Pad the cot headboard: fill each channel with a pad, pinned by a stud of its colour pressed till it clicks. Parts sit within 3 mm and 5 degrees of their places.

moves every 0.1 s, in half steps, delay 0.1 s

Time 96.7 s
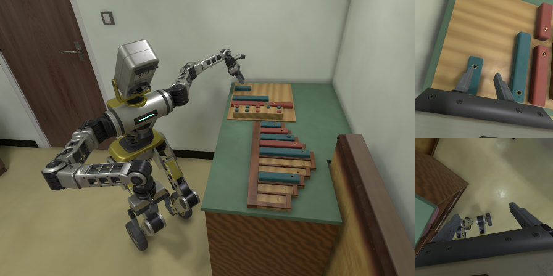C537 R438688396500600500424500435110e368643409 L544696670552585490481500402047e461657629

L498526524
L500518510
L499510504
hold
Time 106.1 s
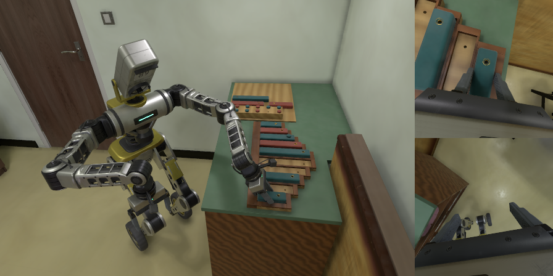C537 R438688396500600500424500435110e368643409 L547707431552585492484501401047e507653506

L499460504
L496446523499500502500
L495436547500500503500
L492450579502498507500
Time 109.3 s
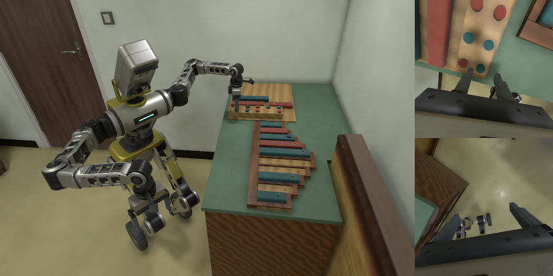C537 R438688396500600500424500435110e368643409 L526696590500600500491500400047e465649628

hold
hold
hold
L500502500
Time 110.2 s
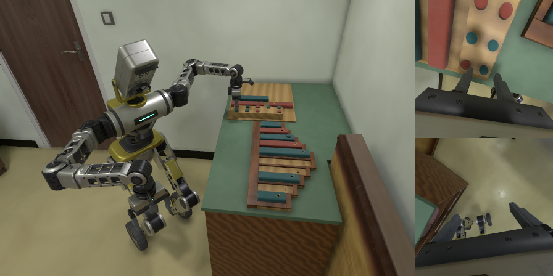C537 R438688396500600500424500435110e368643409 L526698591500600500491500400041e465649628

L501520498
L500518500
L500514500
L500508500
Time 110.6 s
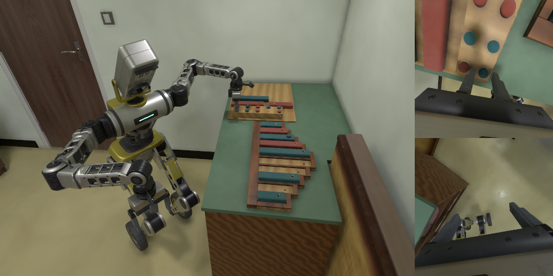C537 R438688396500600500424500435110e368643409 L526701590500600500491500400037e465649628

L500504500
hold
hold
hold
L500500500500500500463
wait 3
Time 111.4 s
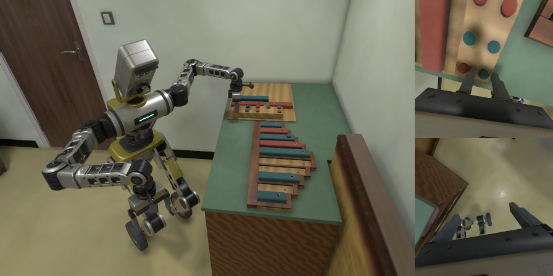C537 R438688396500600500424500435110e368643409 L526702590500600500491500400037e465649628

hold
hold
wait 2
L500492500
L500478500e503506500
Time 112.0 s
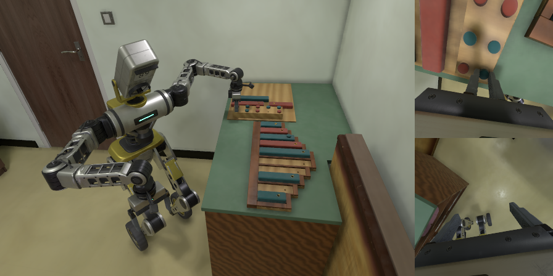C537 R438688396500600500424500435110e368643409 L526702591500600500491500400021e465649628

L500460500
L500444500
L515440489
L541448469500498500500e555470483
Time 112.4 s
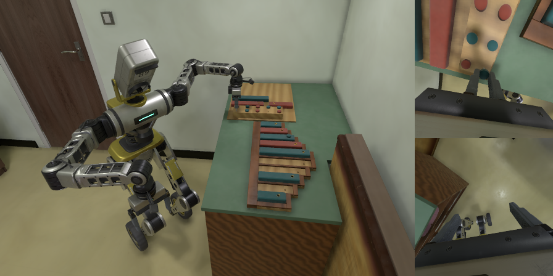C537 R438688396500600500424500435110e368642409 L526692590500600500491500400021e467648628

L566468451e583470472
L582486438500496500500e599490462
L589496433500496500500
L590500435500496500500
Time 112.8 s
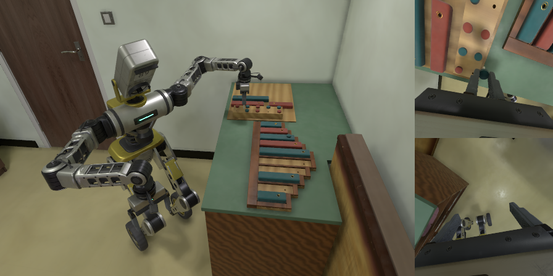C537 R438688396500600500424500435110e368643409 L541686580499600500493500400021e487645620

L590500435501496498500
L592500433500494497500
L588502435
L583504441501496498500
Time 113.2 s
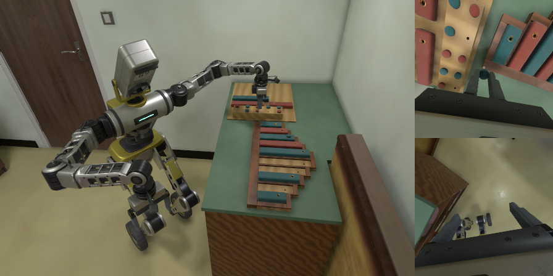C537 R438688396500600500424500435110e368643409 L560686565499600500497500400021e506650605

L571508449
L557514459500498497500
L541516472500498497500
L526518485
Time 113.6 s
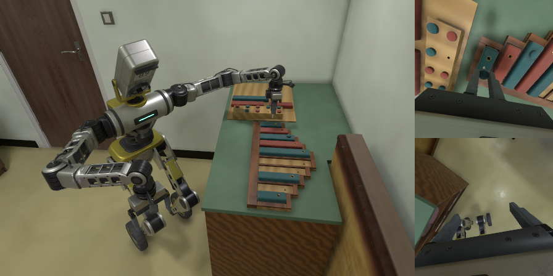C537 R438688396500600500424500435110e368643409 L573689555499600500499500400021e516655591

L512516495
hold
hold
L500500500
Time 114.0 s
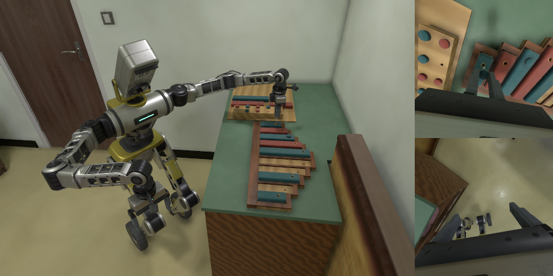C537 R438688396500600500424500435110e368643409 L576691554500600500499500400021e517656590

hold
hold
L499510502
L497518500
L497524500
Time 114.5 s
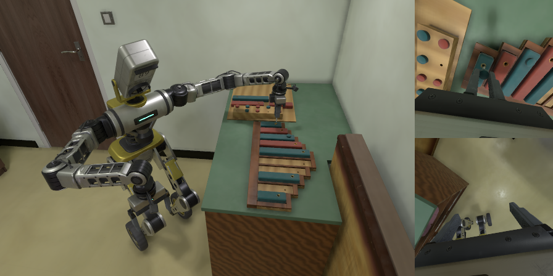C537 R438688396500600500424500435110e368643409 L575693554500600500499500400021e516656591

L499526502
hold
L500506500
hold
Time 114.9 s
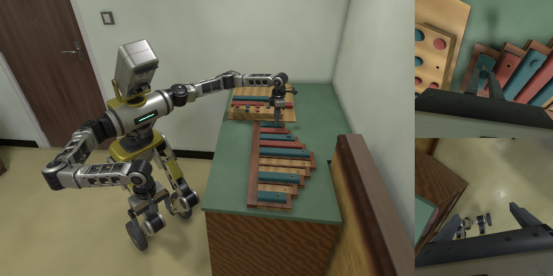C537 R438688396500600500424500435110e368643409 L575697554500600500499500400021e516656592

L500500500
L500502500
L500512500
L500526500
L500530500
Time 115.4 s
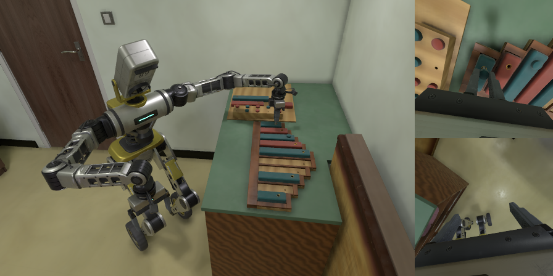C537 R438688396500600500424500435110e368643409 L575699554500600500499500400021e515656592

L500528500
L500524500
L500520500
L500522500
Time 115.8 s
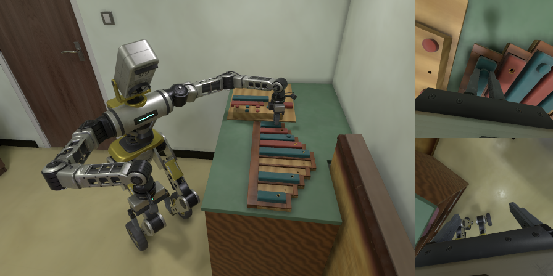C537 R438688396500600500424500435110e368643409 L575703554501600500499500400021e515657593

L500528500502500501500
hold
hold
hold
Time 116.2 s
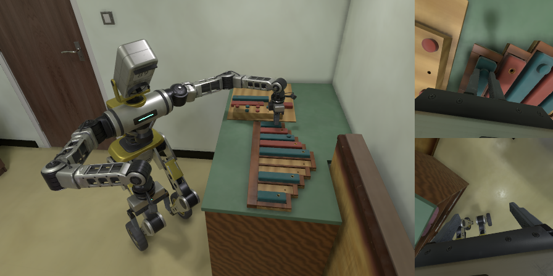C537 R438688396500600500424500435110e368643409 L575704554501600500499500400021e515657593

L500512500
L500498500
L500494500
hold
hold
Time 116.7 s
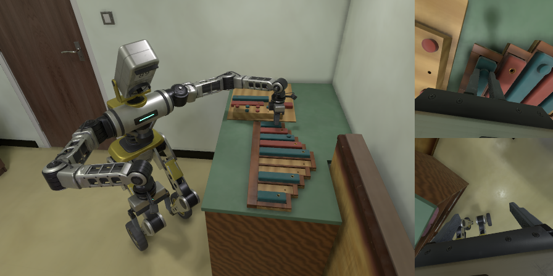C537 R438688396500600500424500435110e368643409 L575704554500600500499500400021e515657593

hold
L500494500500500500516
hold
hold
hold
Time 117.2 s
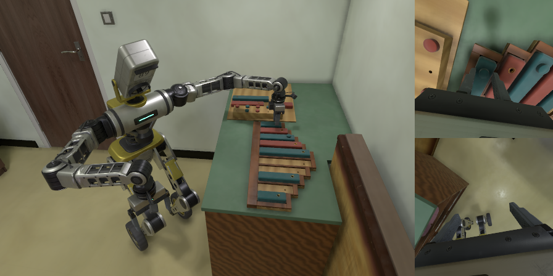C537 R438688396500600500424500435110e368643409 L575703554500600500499500400037e515657593

L500500500
L500488500
L496474505
L479460519
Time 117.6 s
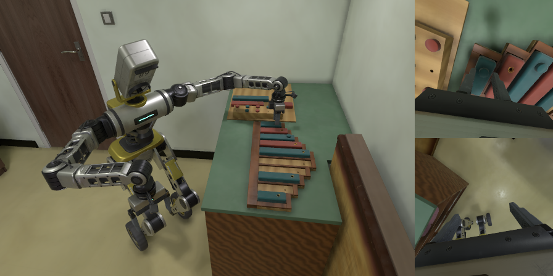C537 R438688396500600500424500435110e368643409 L575700554500600500499500400037e515657593

L461454538
L443466559
L431486570500498500500e434464580
L426498574e426468577
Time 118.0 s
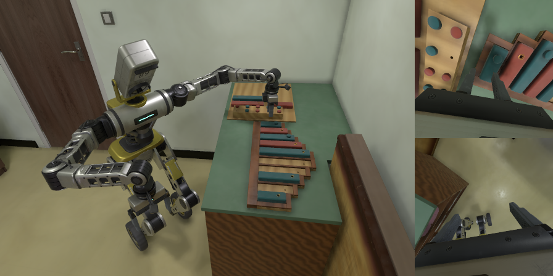C537 R438688396500600500424500435110e368643409 L564693565501600500500500400037e505650606

L426500574
L425500575
L425500575502498501500
L426500574
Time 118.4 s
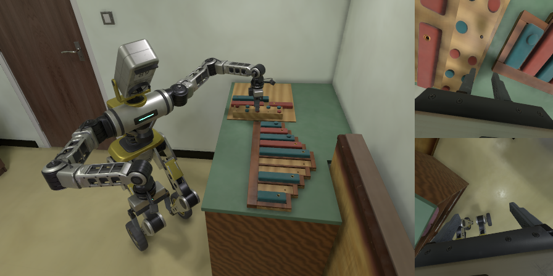C537 R438688396500600500424500435110e368642409 L548693581501600501500501400037e487643619

L427500572499498502500e407488540
L432502566e415494531
L440504560e424498523
L451508550e435498516
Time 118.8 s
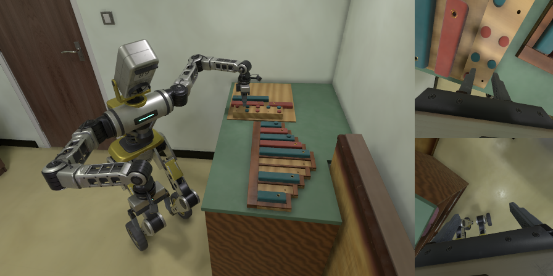C537 R438688396500600500424500435110e368643409 L534694595500600500501500400037e469641626

L461512538e450500510
L475516524502498501500e469502506
L486516514
L495510506
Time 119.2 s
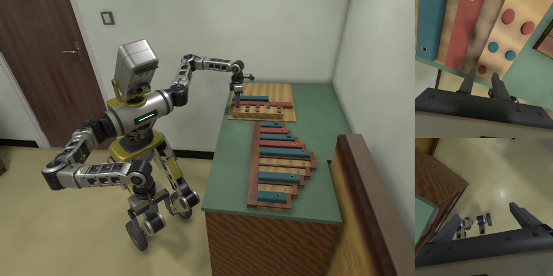C537 R438688396500600500424500435110e368643409 L528697601500600500502500400037e461642628

hold
L502502501
hold
hold
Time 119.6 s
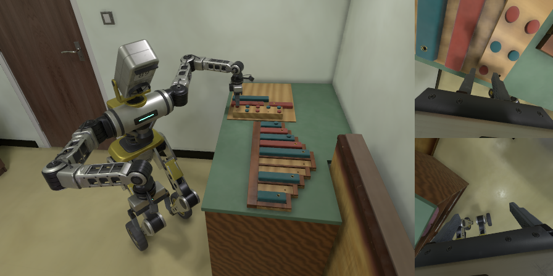C537 R438688396500600500424500435110e368643409 L528697602500600501502501400037e461642628

hold
L500508500
L500516500498500499500
L500520500
L500518500
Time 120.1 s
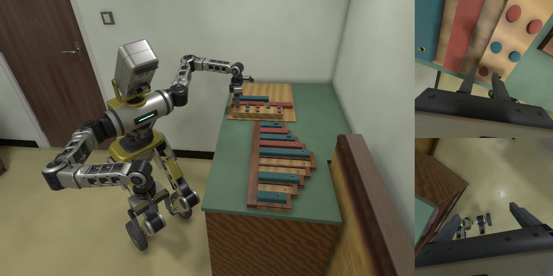C537 R438688396500600500424500435110e368643409 L528700602500600500502500400037e461642628

L500514500
L500508500
hold
hold
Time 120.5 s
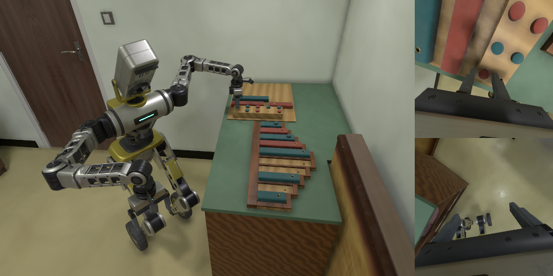C537 R438688396500600500424500435110e368643409 L528702602500600500502500400037e461643628

L500500500500500500463
hold
hold
hold
L500498500
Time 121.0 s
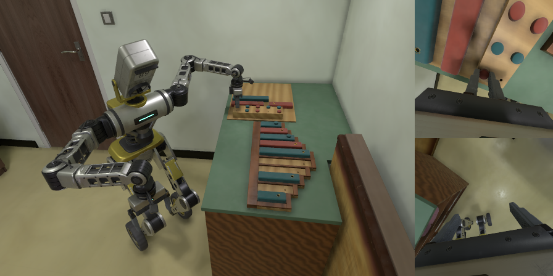C537 R438688396500600500424500435110e368643409 L528702602500600500502500400021e461643628

L500486500
L500470500
L500450500
L504440495e507492498
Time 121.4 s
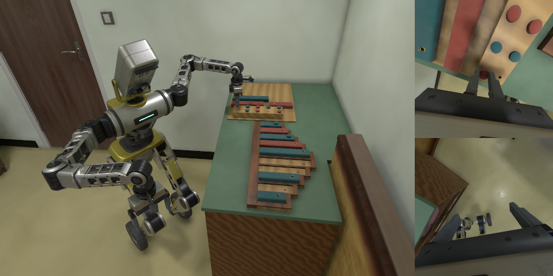C537 R438688396500600500424500435110e368643409 L528696602500600500502500400021e461641628

L520444475
L541458451
L557476431
L566492420
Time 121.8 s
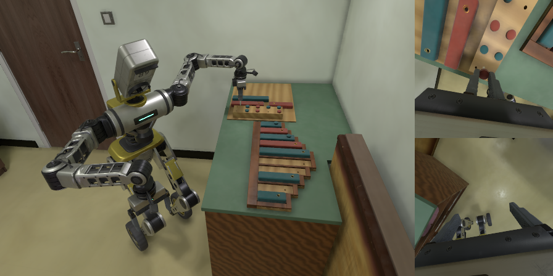C537 R438688396500600500424500435110e368642409 L535686593500600500502500400021e472639625

L569500417e597512464
L569500417500498500500e598524457
L570500418e596532450
L569500417
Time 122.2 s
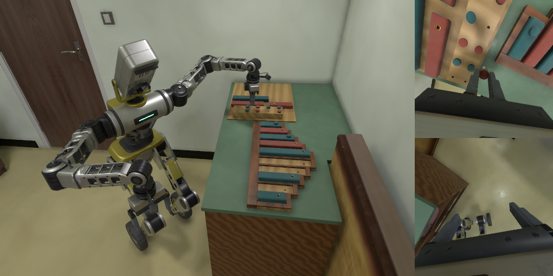C537 R438688396500600500424500435110e368643409 L550686575499600500503500400021e493643616

L569500417
L569500417500498497500
L569502417
L568502418
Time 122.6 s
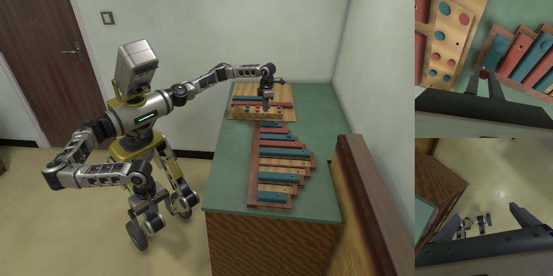C537 R438688396500600500424500435110e368642409 L565686557500600500504500400021e511652600

L564502423
L557504431
L547510446501498498500
L537516458
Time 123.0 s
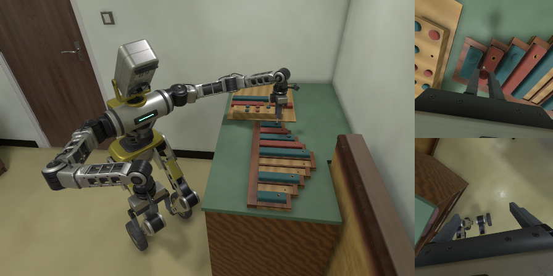C537 R438688396500600500424500435110e368642409 L577688542500600500505500400021e521658580

L524518474
L513518487
L505512497
hold
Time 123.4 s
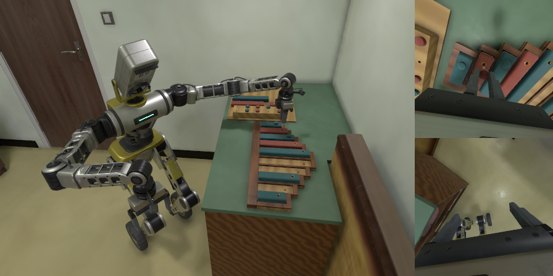C537 R438688396500600500424500435110e368642409 L580691538500600500505500400021e522659575

hold
hold
L500502500
hold
L500500500
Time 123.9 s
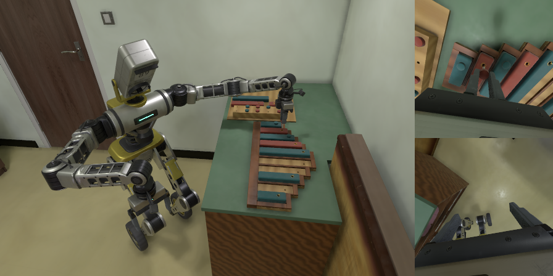C537 R438688396500600500424500435110e368643409 L580691538500600500505500400021e522659575

hold
L500500500
L499508502
L499516502499502502500
L500522503
L500524500
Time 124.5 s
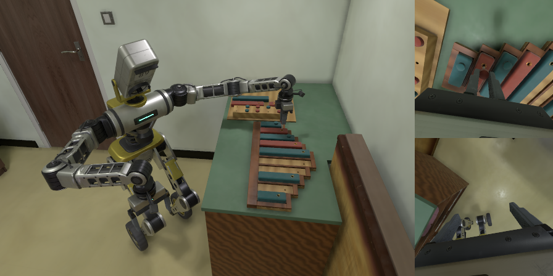C537 R438688396500600500424500435110e368643409 L580694539500600500504500400021e522660576

L500516500
hold
hold
hold
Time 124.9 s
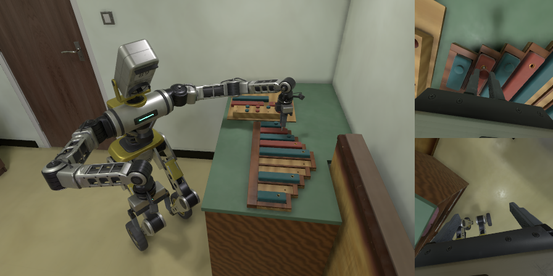C537 R438688396500600500424500435110e368642409 L580696539500600500504500400021e522660577

L500514500
L500528500
L500532500
L500528500
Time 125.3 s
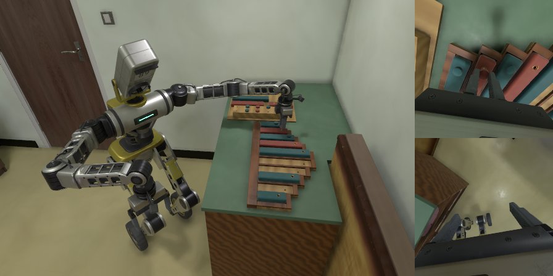C537 R438688396500600500424500435110e368643409 L580701539500600500504500400021e522662578

L500524500
L500520500
L500520500
L500526500
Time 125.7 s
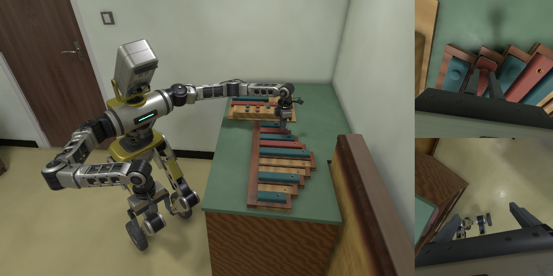C537 R438688396500600500424500435110e368642409 L580703539501600499504499400021e521662578

hold
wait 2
L500510500
L500496500
L500492500
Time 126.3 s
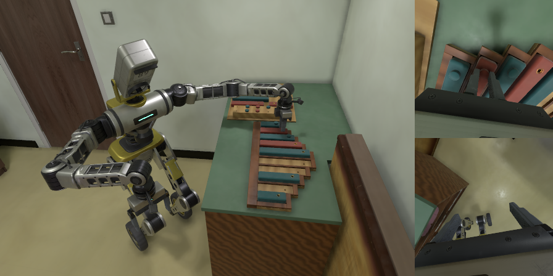C537 R438688396500600500424500435110e368643409 L580703539500600500504500400021e521662578

hold
hold
hold
L500492500500500500516
hold
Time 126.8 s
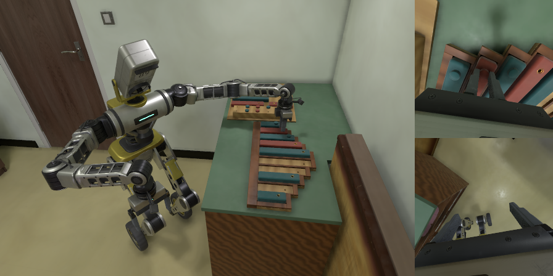C537 R439688396500600500424500435110e368642409 L580703539499600500504500400021e521662578

hold
hold
L498500499
L497488500
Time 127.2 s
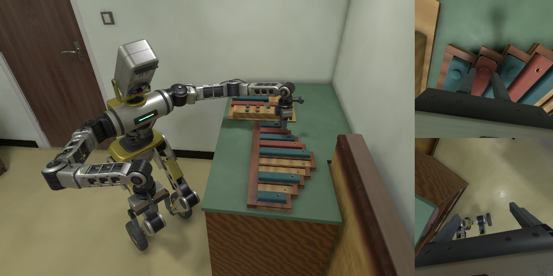C537 R438688396500600500424500435110e368642409 L580702539499600500504500400037e521662578

L500476500
L502470501
L500470500
L500470500
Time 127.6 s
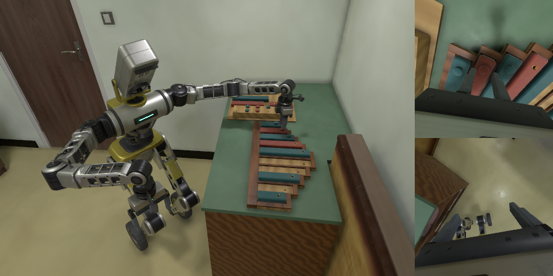C537 R438688396500600500424500435110e368643409 L580697539499600500504500400037e522660577

L500472500
L500482500
hold
hold
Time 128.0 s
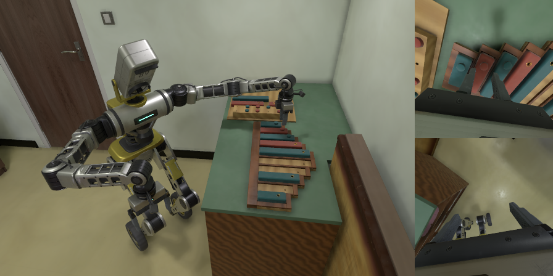C537 R438688396500600500424500435110e368643409 L580692539499600500504500400037e522659576

L500500500
B500500499
B500500491
B500500480
B500500475
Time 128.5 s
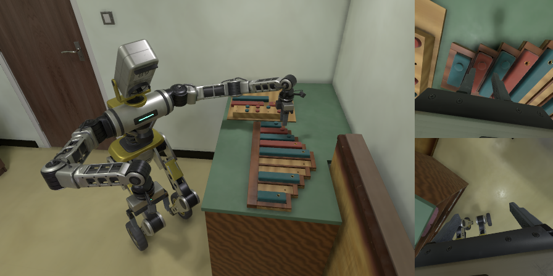C537 R435688395500600500422500437110e365642410 L580692534499600500502500400037e524659572

R498500499 L500500497 B500500484
R500500500 L500500500 B507500495
B522500501
B537500501
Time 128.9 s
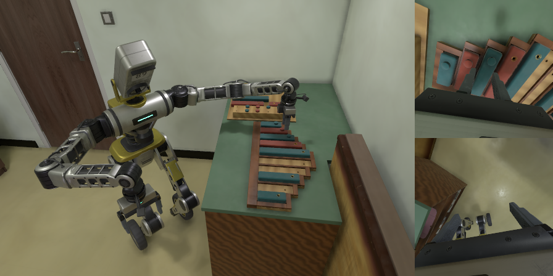C537 R433687392500600500420500439110e364643408 L582692526500600499499499400037e527659566

B546500500
B544500500
B534500500
B517500500
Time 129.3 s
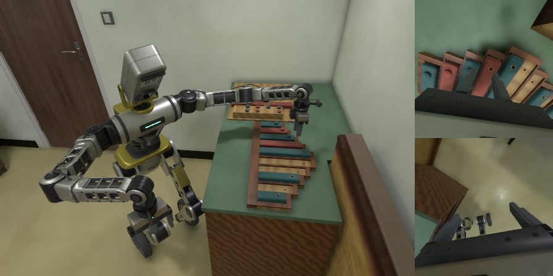C537 R444688377500600500420500439110e375643394 L593693511499600500499500400037e538659552

hold
hold
hold
hold
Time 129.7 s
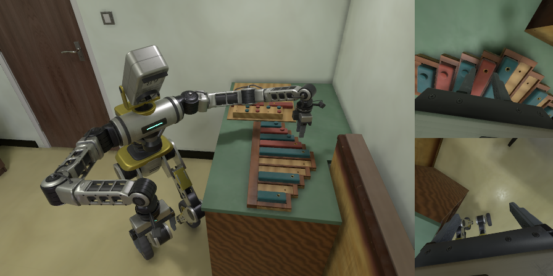C537 R444688377500600500420500439110e375643394 L594692511499600500499500400037e538659551

hold
L492500519500494500520
L484500541500482500500
L476500566500462500500
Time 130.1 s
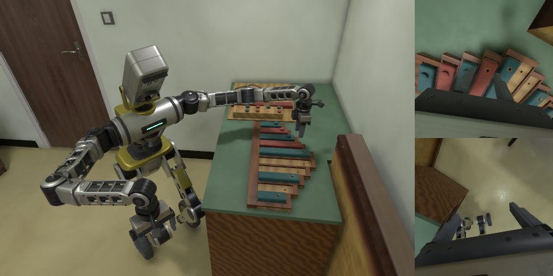C537 R444688376500600500420500439110e375643394 L592692515500600500504500400057e537659556

L469502581500446500500
L463502594500436500500
L462500599500430500500
L461500600499428502500
